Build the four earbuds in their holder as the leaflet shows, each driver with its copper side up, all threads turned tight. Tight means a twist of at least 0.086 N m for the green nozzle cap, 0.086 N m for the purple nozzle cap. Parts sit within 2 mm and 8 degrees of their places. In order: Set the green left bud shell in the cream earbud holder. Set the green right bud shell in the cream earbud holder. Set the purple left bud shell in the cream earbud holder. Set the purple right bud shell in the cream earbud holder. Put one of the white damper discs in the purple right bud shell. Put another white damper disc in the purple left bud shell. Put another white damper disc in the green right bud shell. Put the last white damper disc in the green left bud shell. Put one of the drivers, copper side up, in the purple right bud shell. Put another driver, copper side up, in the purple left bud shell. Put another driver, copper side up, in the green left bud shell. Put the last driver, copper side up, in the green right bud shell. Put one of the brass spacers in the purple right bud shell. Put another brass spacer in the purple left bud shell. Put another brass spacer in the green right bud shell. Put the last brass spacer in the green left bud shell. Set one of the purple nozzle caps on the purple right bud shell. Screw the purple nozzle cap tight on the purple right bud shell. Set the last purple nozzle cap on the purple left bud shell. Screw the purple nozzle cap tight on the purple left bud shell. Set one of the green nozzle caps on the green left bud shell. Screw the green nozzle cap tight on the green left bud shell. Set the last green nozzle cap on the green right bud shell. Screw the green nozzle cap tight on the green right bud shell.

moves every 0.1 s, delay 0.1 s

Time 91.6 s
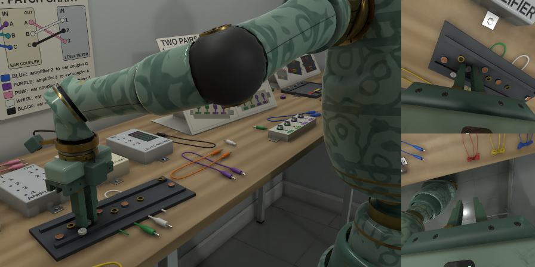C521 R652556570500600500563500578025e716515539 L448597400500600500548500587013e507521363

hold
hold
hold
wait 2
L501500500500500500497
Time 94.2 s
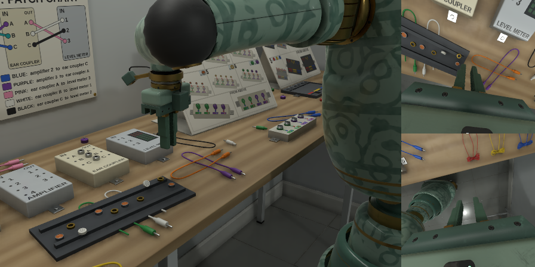C521 R652556570500600500563500578025e716514539 L486579450499600499554501584012e490512379

L538500541501502499503
L538500540
L538500540501501500497e476495557
L539499540501502500500e479492561
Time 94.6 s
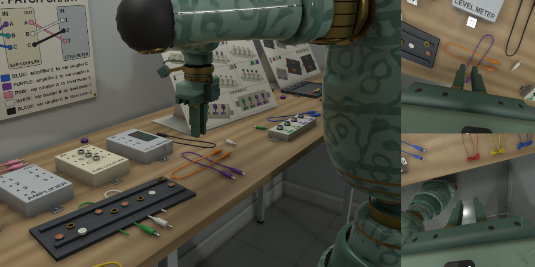C521 R652556570500600500563500578025e716514539 L501579465500600500556500583015e481510394

L540499539e485492566
L540500538500502499500
L540499538
L541499538501501500500
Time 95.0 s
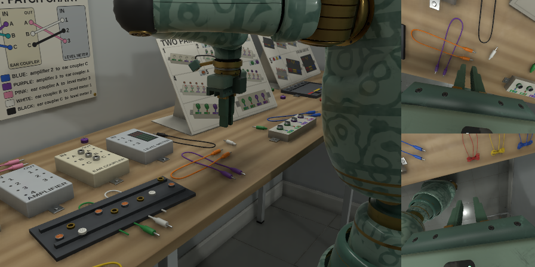C521 R652556570500600500563500578025e716515539 L518579482500600499558501581013e474507423

L542500537501502500500
L541500537501502499503
L541499538
L541499538501501500497
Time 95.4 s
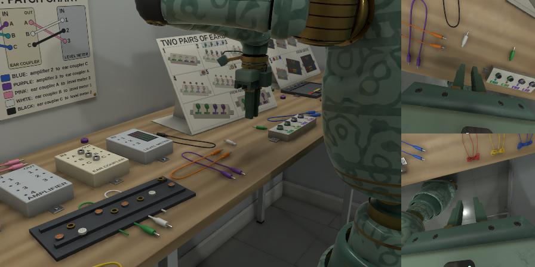C521 R652556570500600500563500578025e716515539 L536579497500600499560501580016e479505452

L541500537501502500500
L541502537
L540505536501502499500e533509541
L534511531e531514533
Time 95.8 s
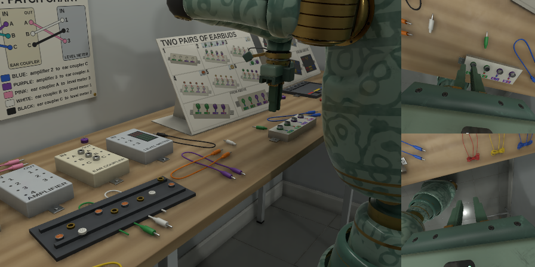C521 R652556570500600500563500578025e716515539 L554580513499600499561501579013e492505476

L527516524501501500500e525516524
L516520514501501500503
L506520506
L501513501501500500497
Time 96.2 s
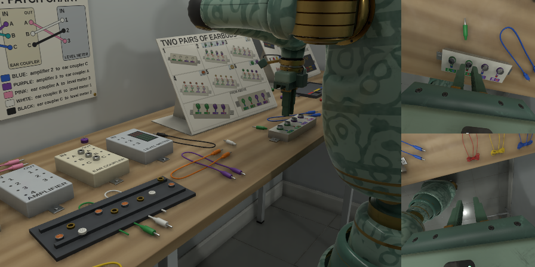C521 R652556570500600500563500578025e716514539 L564587522500600499563501578016e504511487

hold
hold
L500500500
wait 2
L500500500500500500503
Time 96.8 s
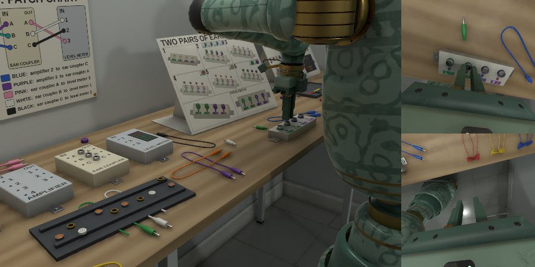C521 R652556570500600500563500578025e716514539 L564590522500600500563500578013e504514487

hold
L500499499500500500497
L500499499
hold
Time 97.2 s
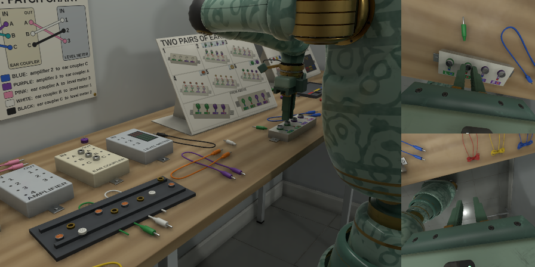C521 R652556570500600500563500578025e716514539 L564590522500600500563500578011e504514487

hold
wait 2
L500490500500500500529
L500482500
L500486500
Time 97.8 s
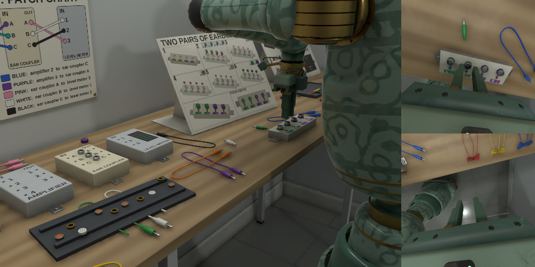C521 R652556570500600500563500578025e716514539 L564587522500600500563500578035e504513487

hold
hold
hold
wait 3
L494492494500500500481
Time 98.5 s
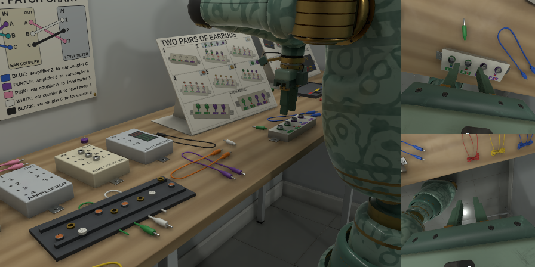C521 R652556570500600500563500578025e716514539 L564585522500600500563500578040e504510487

L486485487
L476487477
L467492469
L461496465
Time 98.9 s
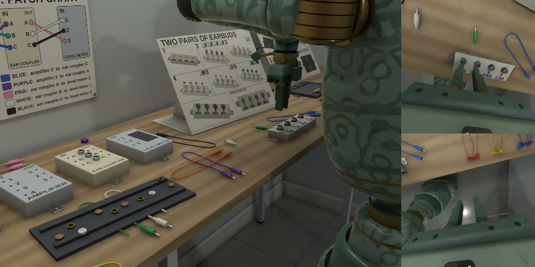C521 R652556570499600500563500578025e716514539 L554580513500600501563500578021e494505477

L459498463e466501452
L459500461
L459501460
L458500461
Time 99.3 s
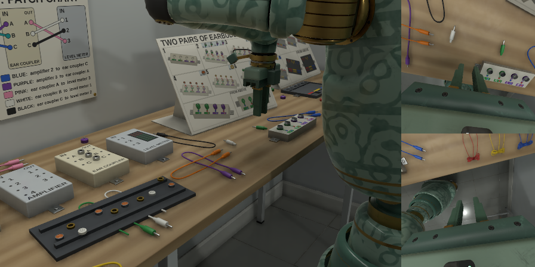C521 R652556570499600500563500578025e716514539 L538579499500600501563499578021e483506461

L458500461499500500500
L459500461
L459500461
L459500460
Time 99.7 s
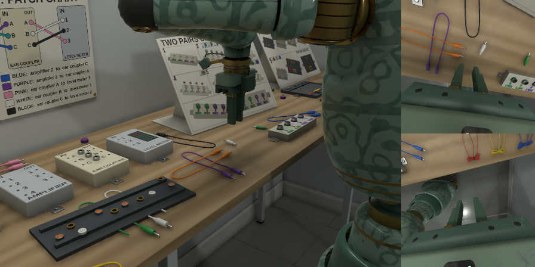C521 R652556570499600500563500578025e716514539 L520579483500600501563499578021e475507432

L459500459
L460500459
L460501459
L461501458499500500500
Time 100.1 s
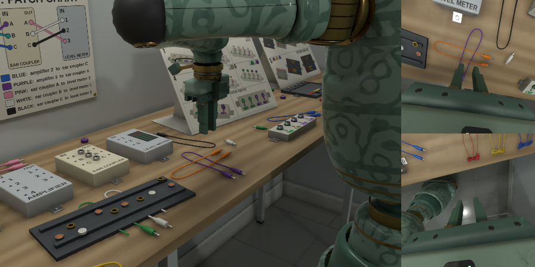C521 R652556570499600500563500578025e716514539 L502579466500600501563499578021e478509401

L462500456
L464500454
L467501453e534507460
L471503451e534509464
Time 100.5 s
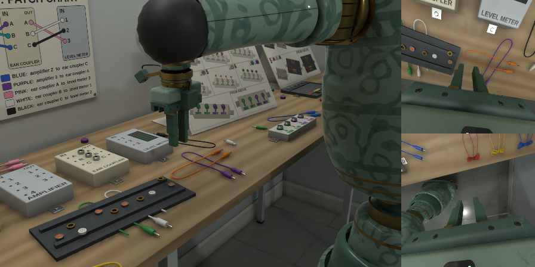C521 R652556570499600500563500578025e716514539 L486579447501600501563499578021e491512378

L475507452e532509470
L481518460e524506480
L487527471e513505490
L493528484e503504498
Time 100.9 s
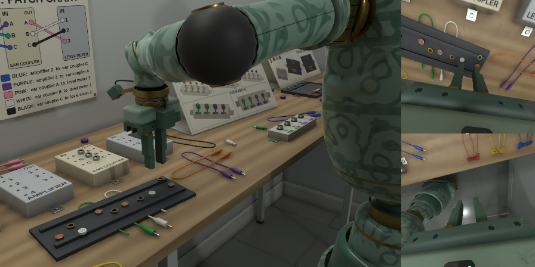C521 R652556569499600500563500578025e716514539 L476585429500600501563499578021e504515364

L497523495e497503502
L500513499
L500504499499500500500
hold
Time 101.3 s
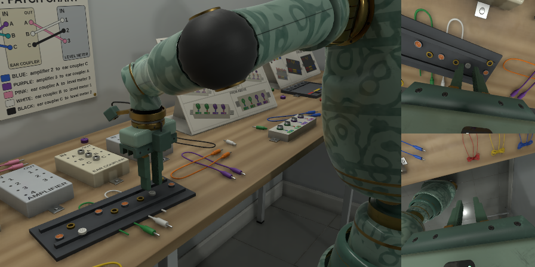C521 R651556570500600500563500578025e716515539 L475593427500600500563500578021e505516364

hold
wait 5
L500504500500500500497
L500509500500500500496
L500509500
